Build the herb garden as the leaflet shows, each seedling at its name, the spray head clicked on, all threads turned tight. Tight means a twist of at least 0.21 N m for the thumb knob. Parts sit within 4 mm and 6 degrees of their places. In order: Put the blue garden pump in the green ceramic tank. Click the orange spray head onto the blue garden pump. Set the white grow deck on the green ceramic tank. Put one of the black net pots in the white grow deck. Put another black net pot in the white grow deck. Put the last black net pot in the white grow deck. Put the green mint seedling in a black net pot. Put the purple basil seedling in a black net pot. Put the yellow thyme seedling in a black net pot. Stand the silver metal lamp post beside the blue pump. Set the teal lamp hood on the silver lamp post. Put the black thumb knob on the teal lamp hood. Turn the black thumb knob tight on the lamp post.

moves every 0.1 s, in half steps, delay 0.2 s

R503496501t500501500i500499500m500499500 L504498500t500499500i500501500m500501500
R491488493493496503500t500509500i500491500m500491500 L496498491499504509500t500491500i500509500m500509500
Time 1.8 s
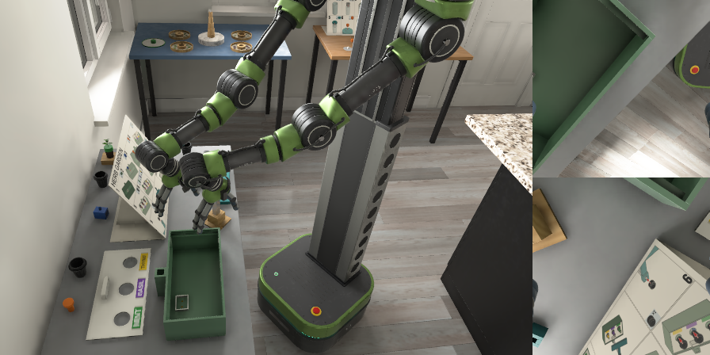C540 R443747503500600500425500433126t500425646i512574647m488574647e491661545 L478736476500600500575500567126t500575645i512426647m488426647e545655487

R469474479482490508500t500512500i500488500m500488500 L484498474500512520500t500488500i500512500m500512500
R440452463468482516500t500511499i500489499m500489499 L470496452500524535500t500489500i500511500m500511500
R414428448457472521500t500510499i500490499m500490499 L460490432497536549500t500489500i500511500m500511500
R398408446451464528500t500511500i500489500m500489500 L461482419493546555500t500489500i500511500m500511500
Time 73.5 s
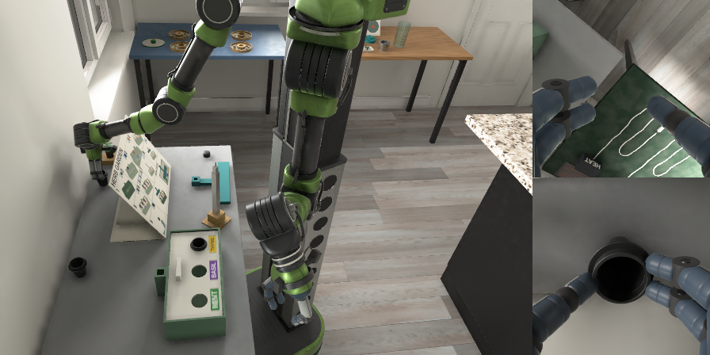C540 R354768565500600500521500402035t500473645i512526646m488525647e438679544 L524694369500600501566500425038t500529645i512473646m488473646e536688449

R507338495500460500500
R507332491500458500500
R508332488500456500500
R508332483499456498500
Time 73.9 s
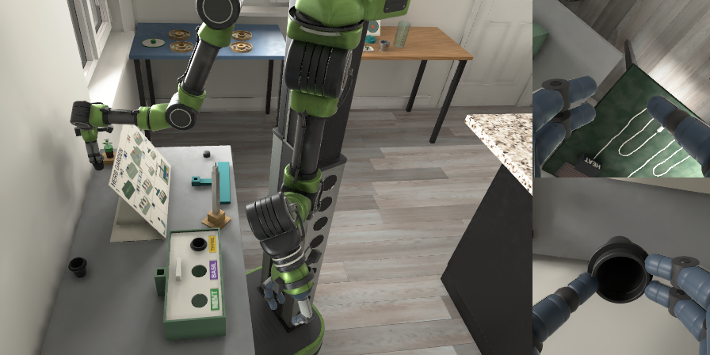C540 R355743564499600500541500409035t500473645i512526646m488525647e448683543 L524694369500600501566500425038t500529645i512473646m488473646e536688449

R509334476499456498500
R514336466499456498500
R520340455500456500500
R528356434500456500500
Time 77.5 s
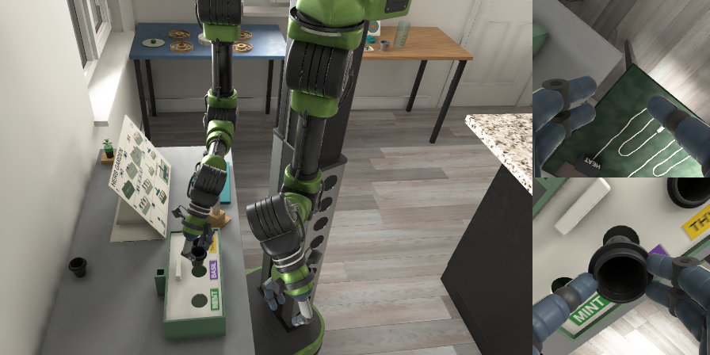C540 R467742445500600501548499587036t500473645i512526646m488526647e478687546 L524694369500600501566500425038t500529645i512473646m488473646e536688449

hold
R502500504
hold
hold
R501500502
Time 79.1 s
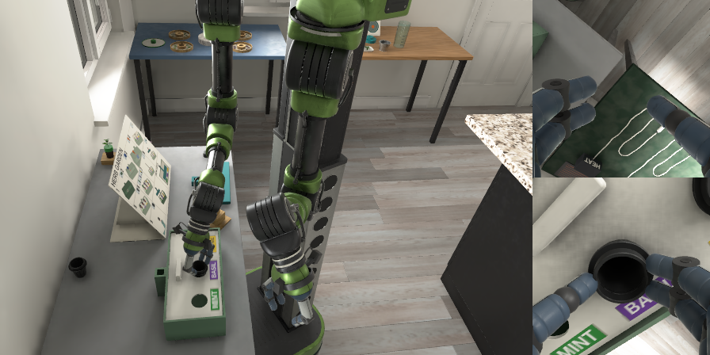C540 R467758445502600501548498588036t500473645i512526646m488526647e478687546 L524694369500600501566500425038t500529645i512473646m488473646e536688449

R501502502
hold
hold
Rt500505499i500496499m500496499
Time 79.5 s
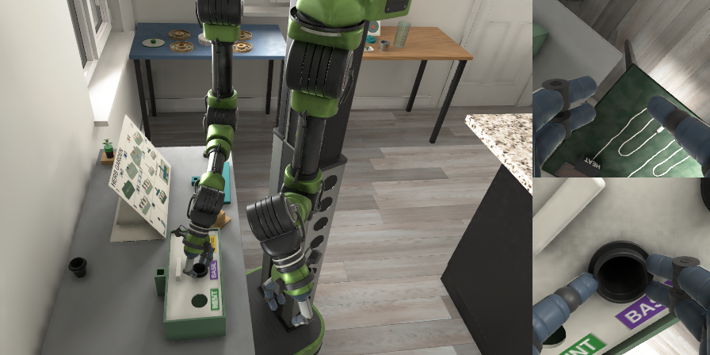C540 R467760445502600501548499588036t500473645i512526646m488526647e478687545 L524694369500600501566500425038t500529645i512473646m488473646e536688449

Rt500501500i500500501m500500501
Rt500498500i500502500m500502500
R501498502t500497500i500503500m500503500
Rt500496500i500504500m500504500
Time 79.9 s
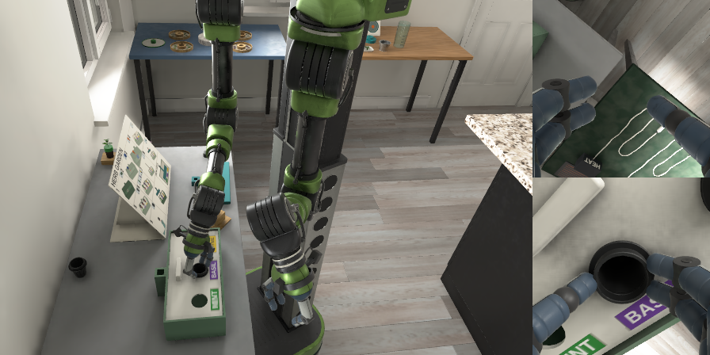C540 R467760445502600501548498588038t500472645i512528647m488527647e478687545 L524694369500600501566500425038t500529645i512473646m488473646e536688449

Rt500492500i500507500m500509500
Rt500491501i500509500m500510500
Rt500493500
Rt500496500
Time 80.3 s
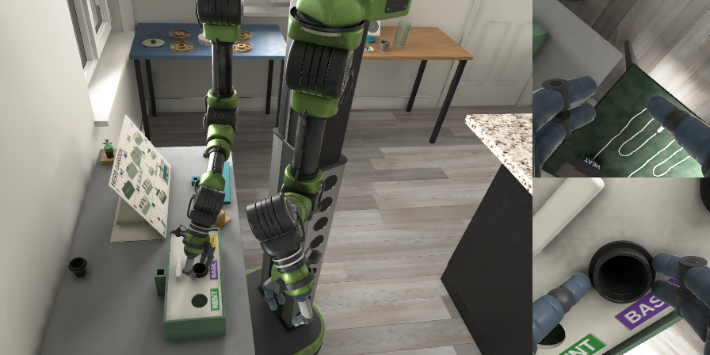C540 R467760445502600501548498588050t500466645i512533647m488533647e478687545 L524694369500600501566500425038t500529645i512473646m488473646e536688449

hold
R501496502
R501492502
R499476503
R497448503500502500500
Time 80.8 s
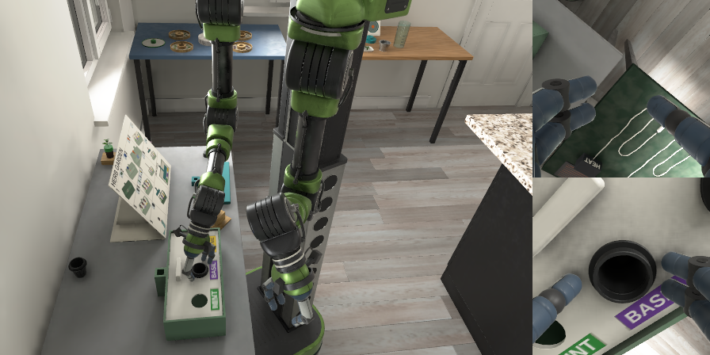C540 R467760445502600501548499588061t500460645i512538647m488538647e478687545 L524694369500600501566500425038t500529645i512473646m488473646e536688449

R472430506500508500500
R430428509500518500500
R384450515501526502500
R353478518501530502500
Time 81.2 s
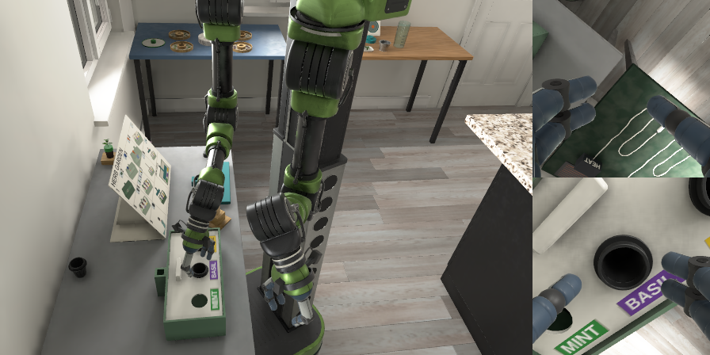C540 R466753445502600500549499587061t500460645i512538647m488538647e478687546 L524694369500600501566500425038t500529645i512473646m488473646e536688449

R339500519501530502500
R334512519501530502500
R332514520501532502500
R334516519500532504500
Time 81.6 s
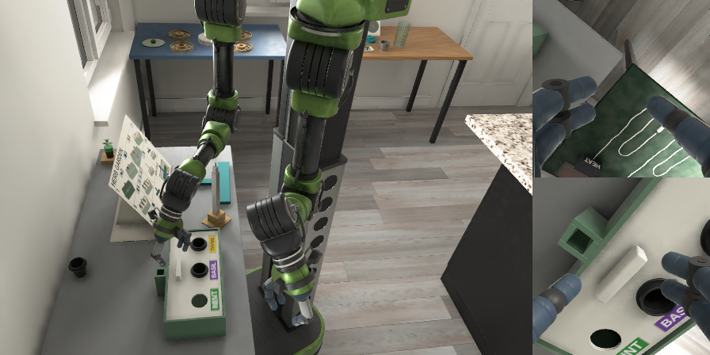C540 R444748448502600500562498579061t500460645i512538647m488538647e478688544 L524694369500600501566500425038t500529645i512473646m488473646e536688449

R332514520500532504500
R332516520500532504500
R332514520502532504500
R332516520502532504500
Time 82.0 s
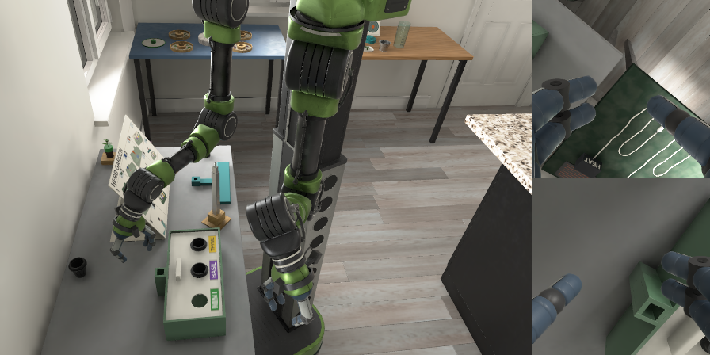C540 R416750451502600500575499566061t500460645i512538647m488538647e474687535 L524694369500600501566500425038t500529645i512473646m488473646e536688449

R334520519502532504500
R338532518499532503500
R366546517499528503500
R410558513499522503500
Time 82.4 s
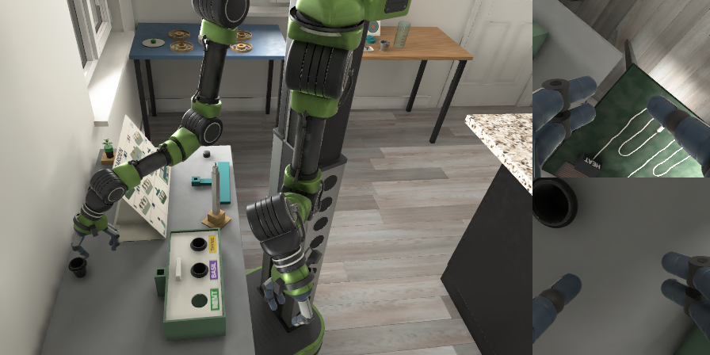C540 R384754454501600500587499549061t500460645i512538647m488538647e457683522 L524694369500600501566500425038t500529645i512473646m488473646e536688449

R456552508
R486534504
R498512501499502503500
hold
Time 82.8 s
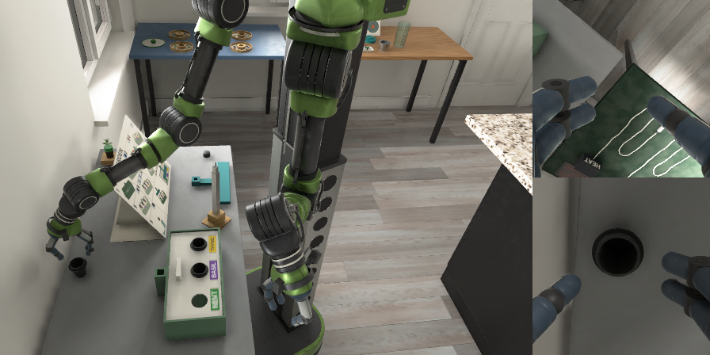C540 R369762456501600500592499538061t500460645i512538647m488538647e448679516 L524694369500600501566500425038t500529645i512473646m488473646e536688449

hold
hold
R503526501t500504500i500496500m500496500
R502550499503500501500t500505500i500495500m500495500
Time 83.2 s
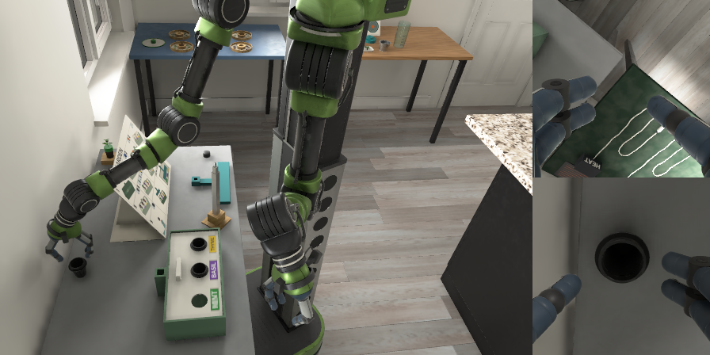C540 R369763456500600500593500537061t500460645i512538647m488538647e447679516 L525694369500600501566500425038t500529645i512473646m488473646e536688449

R503558501t500505500i500495500m500495500
R502544499t500505500i500495500m500494500
R503524501t500505500i500495500m500494500
R503510501t500505500i500495500m500494500
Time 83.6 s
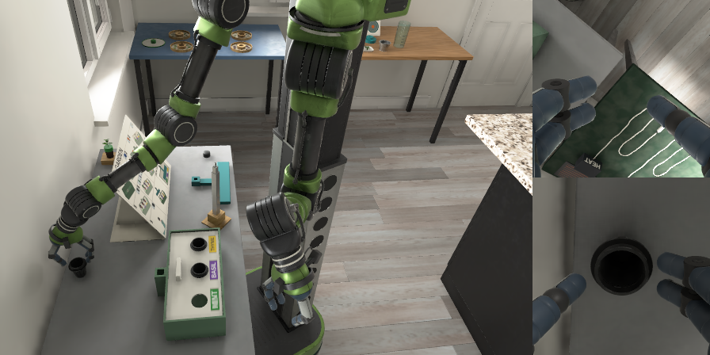C540 R369770456500600501593500537053t500465645i512535647m488534647e444677513 L524694369500600501566500425038t500529645i512473646m488473646e536688449

Rt500500501i500495500m500499499
Rt500503499i500498499m500497499
Rt500506499i500497499m500495499
hold
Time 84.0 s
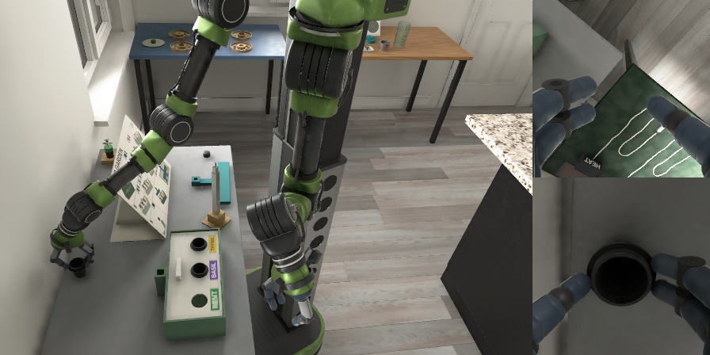C540 R369773455499600501593500537046t500468646i512530647m488530647e443675511 L524694369500600501566500425038t500529645i512473646m488473646e536688449

R502498504t500506499i500496499m500495499
R502492504
R502476504m500495499
R503454503500502500500t500505499i500496500m500495500
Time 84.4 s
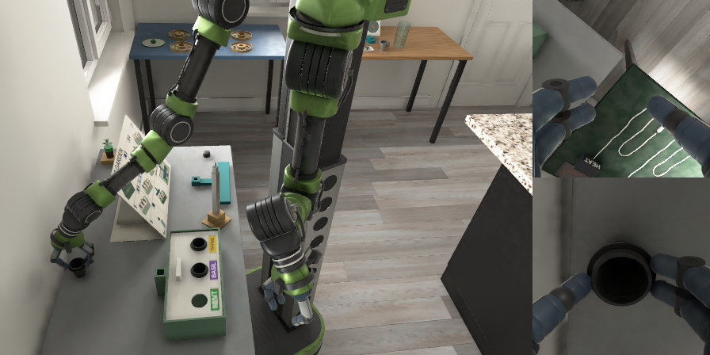C540 R369773455499600501593500537043t500469645i512530646m488530647e443676511 L524694369500600501566500425038t500529645i512473646m488473646e536688449

R506410499498508501500t500506499i500495500m500495500
R518376497500516500500t500507499i500494499m500494499
R546362487500522500500t500508498i500493498m500493498
R578374475499526498500t500509498i500492498m500492498
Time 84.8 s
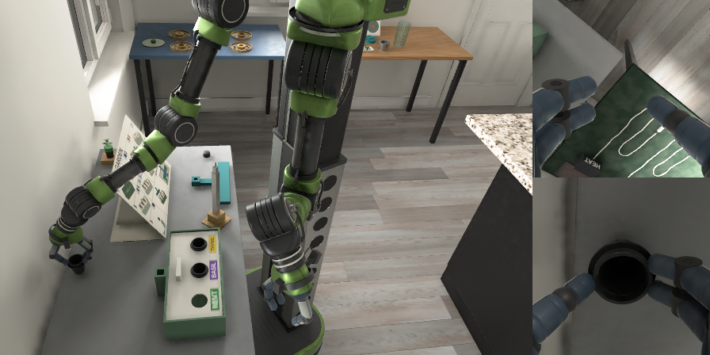C540 R369766456499600501593500536039t500472645i512528646m488527647e446678514 L524694369500600501566500425038t500529645i512473646m488473646e536688449

R614410462499526498500t500510498i500492498m500492498
R637446454502526499500i500491498m500491498
R652472448502526499500
R657482445502526499500
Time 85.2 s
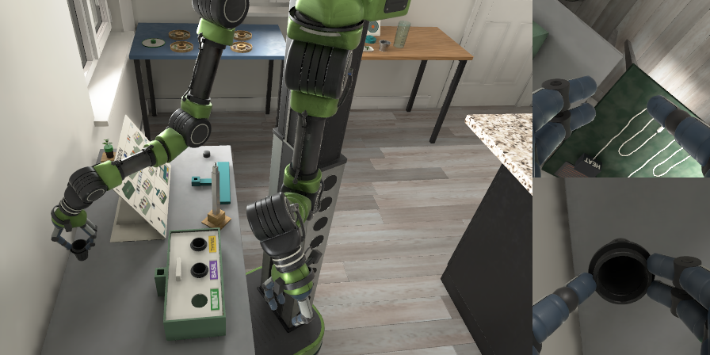C540 R380745452499600500597501523037t500472645i512527646m488527646e456682519 L524694369500600501566500425038t500529645i512473646m488473646e536688449

R657484445499526498500
R658486447499526498500
R658486447499528498500
R660486446502528499500
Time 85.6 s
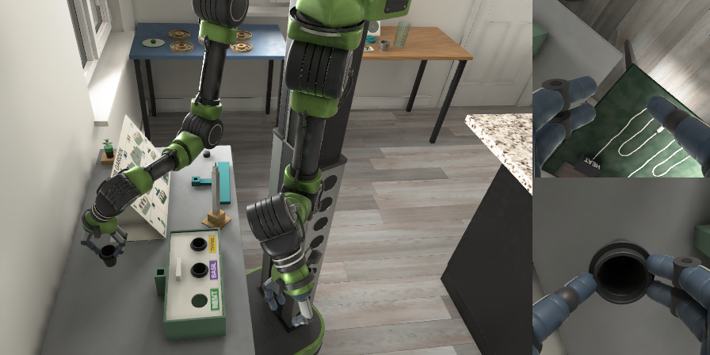C540 R405741443499600501600501508037t500473645i512527646m488526646e465684519 L524694369500600501566500425038t500529645i512473646m488473646e536688449

R659484445502526499500
R659484445501526497500
R658486447499526498500
R656490448499526498500
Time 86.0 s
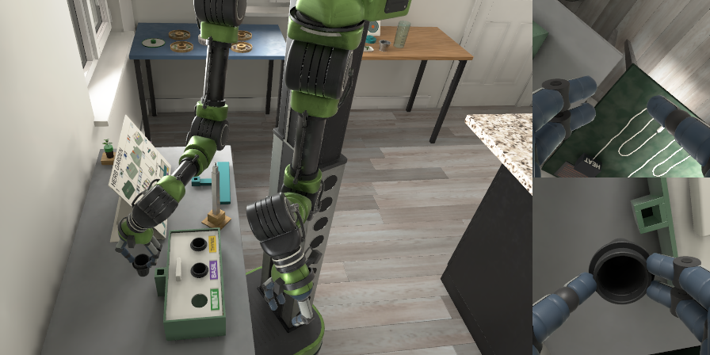C540 R432739433499600501600501492037t500473645i512527646m488526646e471684515 L524694369500600501566500425038t500529645i512473646m488473646e536688449

R651508450499526498500
R637528454501524497500
R598546469502520499500
R554550483
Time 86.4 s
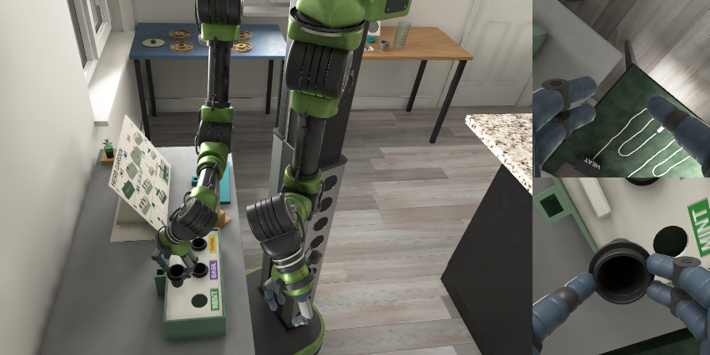C540 R458737424499600500597501477037t500473645i512527646m488526646e477681506 L524694369500600501566500425038t500529645i512473646m488473646e536688449

R520536496
hold
R502504504
R502500504497500499500
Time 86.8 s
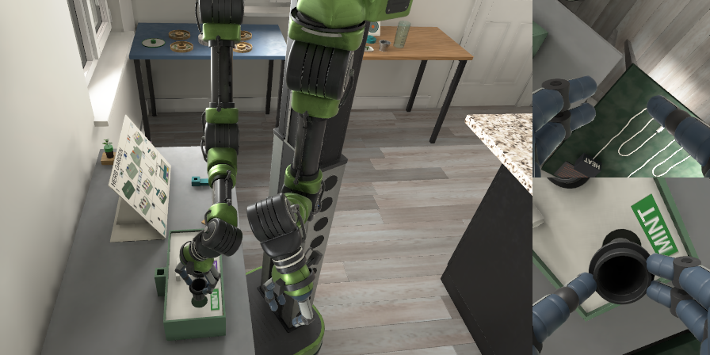C540 R470745419499600501595501469037t500473645i512527646m488526646e481677499 L525694369500600501566501425038t500529645i512473646m488473646e536688449

hold
hold
hold
hold
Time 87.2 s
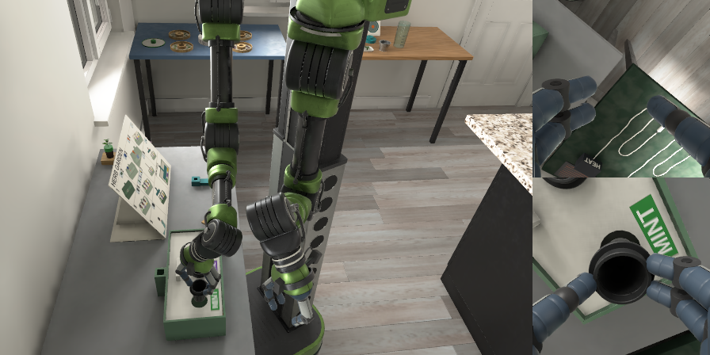C540 R470746419500600501595500469037t500473645i512527646m488526646e481677499 L524694369500600501566500425038t500529645i512473646m488473646e536688449

R499498503
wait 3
R497496499516500491500
R495500498530500485500
R494516496530500485500
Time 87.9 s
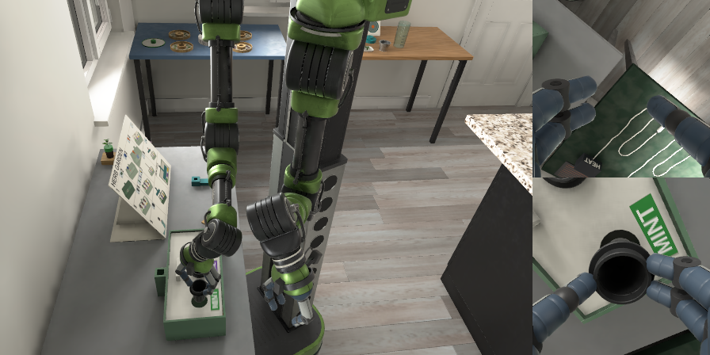C540 R470746419500600500595500469037t500473645i512527646m488526646e481677499 L524694369500600501566500425038t500529645i512473646m488473646e536688449

R496538500
R499556503
R502560504
R502552506
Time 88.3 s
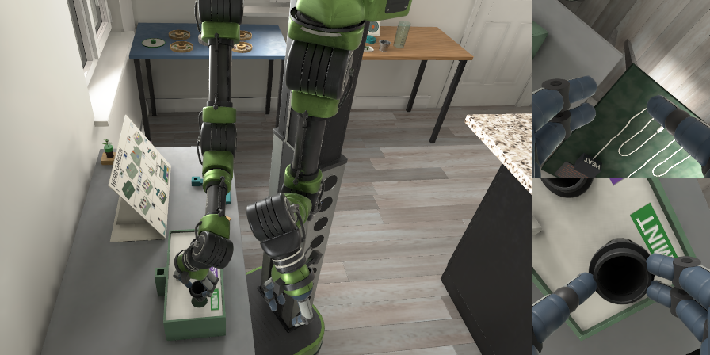C540 R470750419508598516595498469037t500473645i512527646m488526646e479671488 L524695369500600501566501425038t500529645i512473646m488473646e536688449

R502540504
hold
R499510503
hold
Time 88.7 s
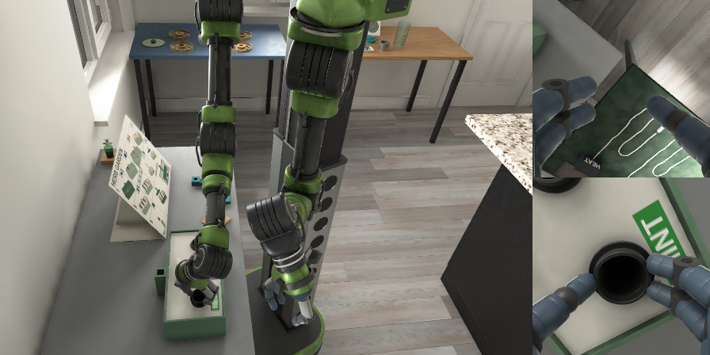C540 R470758419508598516595498469037t500473645i512527646m488526646e480668484 L524694369500600501566500425038t500529645i512473646m488473646e536688449

hold
hold
Rt500507498i500493498m500494498
R501498502t500502500i500498500m500498500
Rt500499500i500501500m500501500
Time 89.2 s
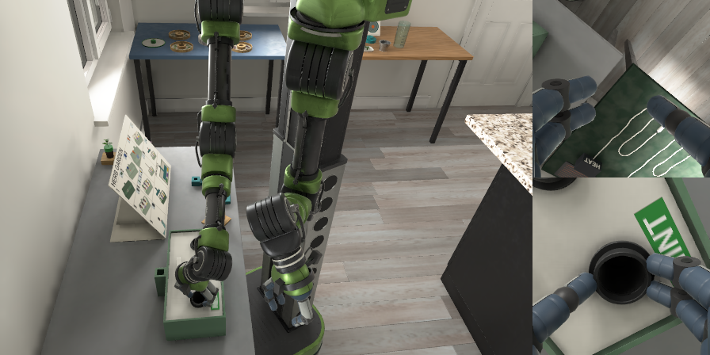C540 R470759419508599515595497469037t500473645i512527646m488526646e480668484 L524694369500600501566500425038t500529645i512473646m488473646e536688449

Rt500498500i500502500m500502500
Rt500497500i500504500m500503500
Rt500496500i500504500m500504500
Rt500494500i500506500m500507500
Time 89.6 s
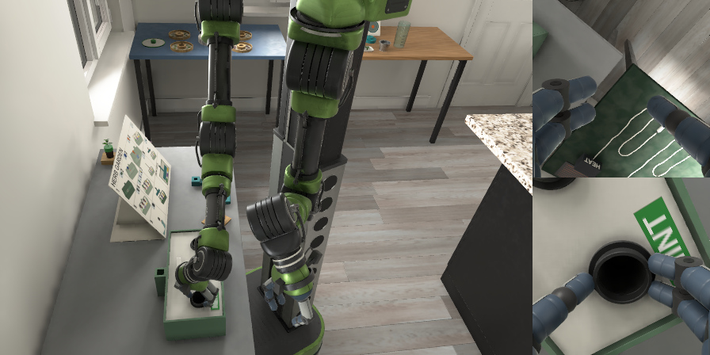C540 R470759419508599515595497469041t500470645i512529646m488528647e480668484 L524694369500600501566500425038t500529645i512473646m488473646e536688449

hold
hold
hold
Rt500499500
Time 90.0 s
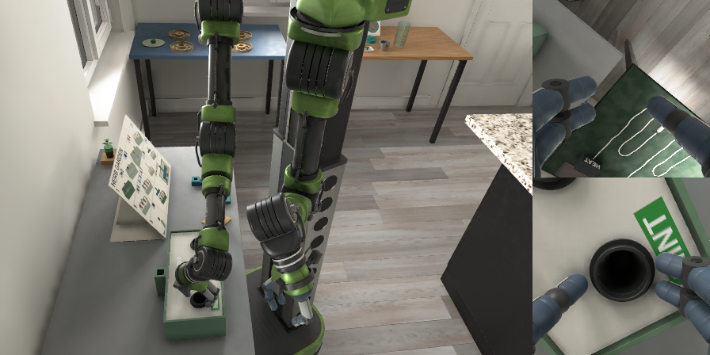C540 R470759419508599515595497469053t500465645i512535646m488535647e480668484 L524694369500600501566500425038t500529645i512473646m488473646e536688449

R502494504
R502486504
R501460502497500499500
R499434503494502501500
R496406506483504501500
R494388511473504503500
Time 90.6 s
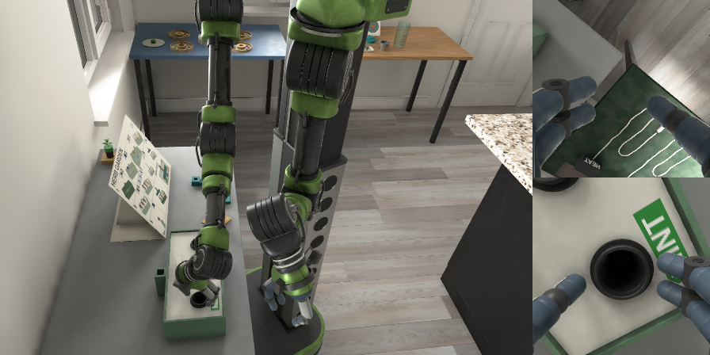C540 R470757419508599515595497469054t500464645i512535646m488535647e480669485 L524694369500600501566501425038t500529645i512473646m488473646e536688449

R486372517465506504500
R475360522461508506500
R456356530461508506500
R437360536463508510500
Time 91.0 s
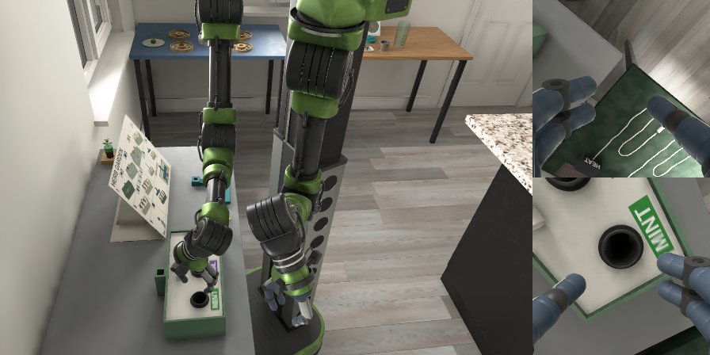C540 R469740419507600501594494467054t500464645i512535646m488535647e479677499 L524694369500600501566501425038t500529645i512473646m488473646e536688449

R414376548466510512500
R392402557468510516500
R374434567471512519500
R364462574475512524500
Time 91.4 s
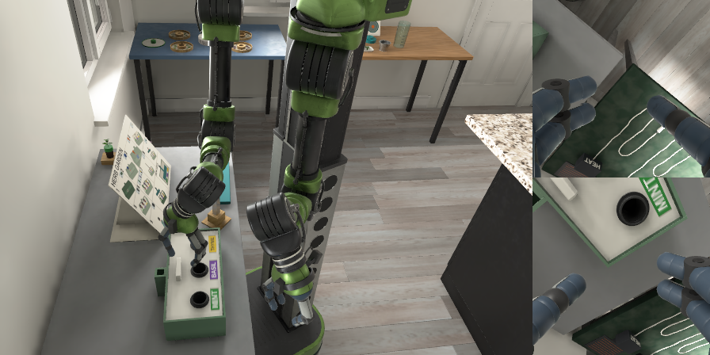C540 R459716424501598479593491464054t500464645i512535646m488535647e477683513 L524694369500600501566501425038t500529645i512473646m488473646e536688449

R363482581481514526500
R364492589483514527500
R369498596487514530500
R375500604489514531500
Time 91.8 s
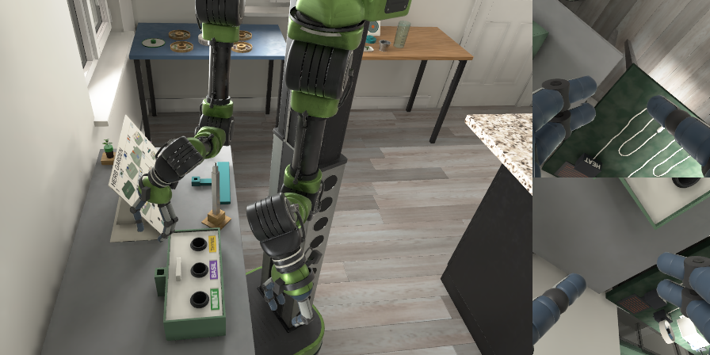C540 R437708435488593465591496459054t500464645i512535646m488535647e475686527 L524694369500600501566501425038t500529645i512473646m488473646e536688449

R382500610494516531500
R387500616497516529500
R391500621501516528500
R395502626506516528500
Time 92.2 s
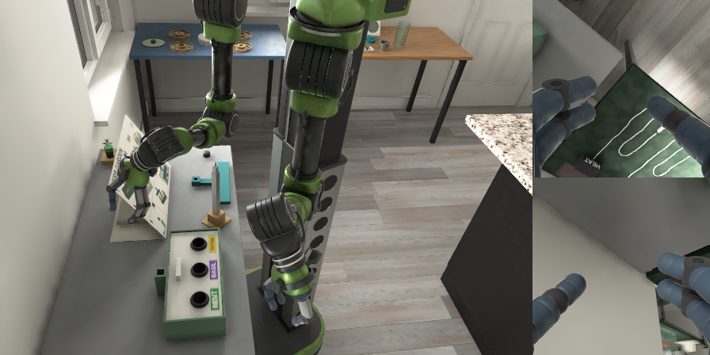C540 R415707452471587460587507452054t500464645i512535646m488535647e477688541 L524694369500600501566501425038t500529645i512473646m488473646e536688449

R400502628509518527500
R404500631513518525500
R407500634514518522500
R410500635517518519500
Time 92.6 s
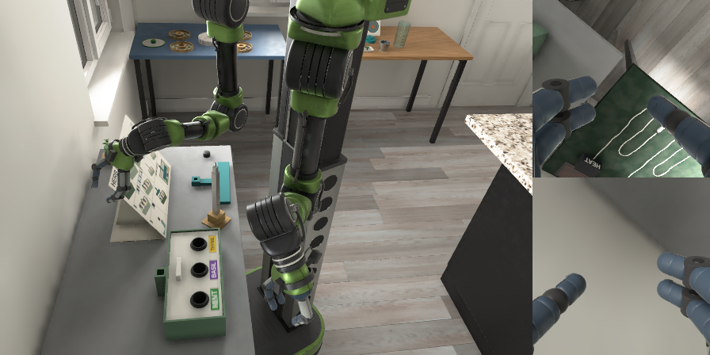C540 R396707472455582465580521444054t500464645i512535646m488535647e484687550 L524694369500600501566500425038t500529645i512473646m488473646e536688449

R413502638518518516500
R416502639520516511500
R419500641521516508500
R422500642521516504500
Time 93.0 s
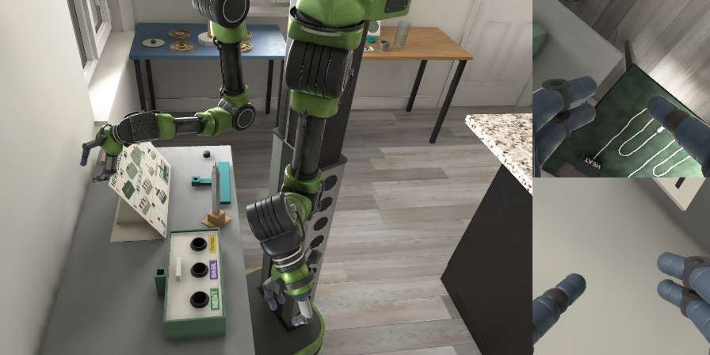C540 R381707495443579478572534439054t500464645i512535646m488535647e489686552 L524694369500600501566500425038t500529645i512473646m488473646e536688449

R425500645522516501500
R429500648521516498500
R434500650519516494500
R439498652518514490500
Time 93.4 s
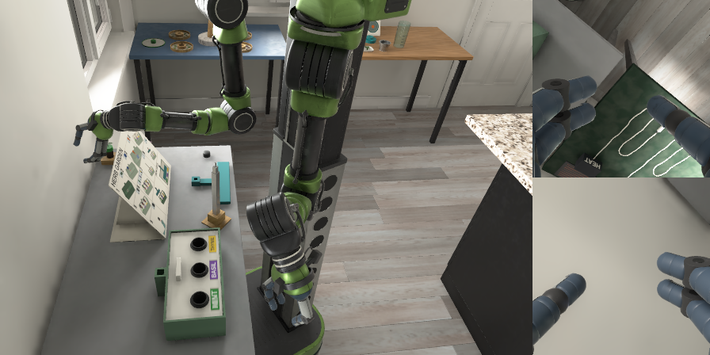C540 R367707519440579492566543438054t500464645i512535646m488535647e490687547 L524694369500600501566500425038t500529645i512473646m488473646e536688449

R445498656517514488500
R455498659515512485500
R465500661514512481500
R475500663510512478500
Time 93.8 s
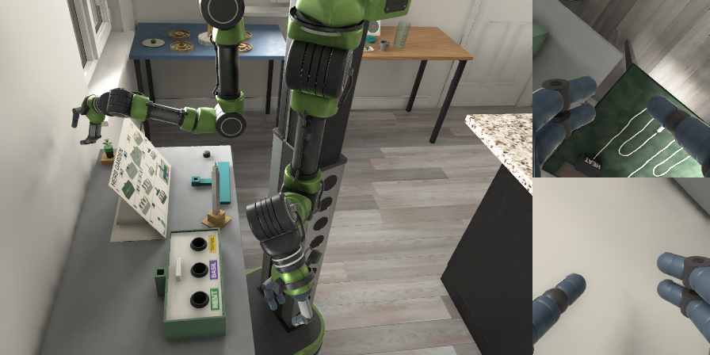C540 R357707544444583505563546438054t500464645i512535646m488535647e483687542 L524694369500600501566500425038t500529645i512473646m488473646e536688449

R484506664507512475500
R492520663504512474500
R495542655502510473500
R497570641496510471500
